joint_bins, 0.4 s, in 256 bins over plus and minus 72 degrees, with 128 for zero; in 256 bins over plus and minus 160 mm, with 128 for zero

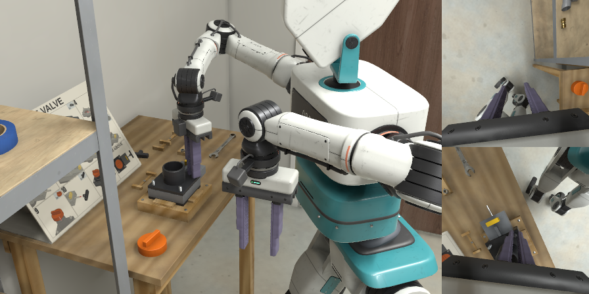R joints 114 55 -108 123 102 -84 47, 370 -221 84, 0 0 -100, -32 95 0, 12. L joints 143 56 -122 127 -59 86 -64, 330 230 169, 0 0 -100, 81 -59 0, 50. Torso joints 321. Base. Camera 583 1008 804, -20 -86 -46, -97 24 -2

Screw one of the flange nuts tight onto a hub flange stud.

132 127 124 128 129 130 214 0 128 128 128 128 128 128 128 99 128 128 128 128
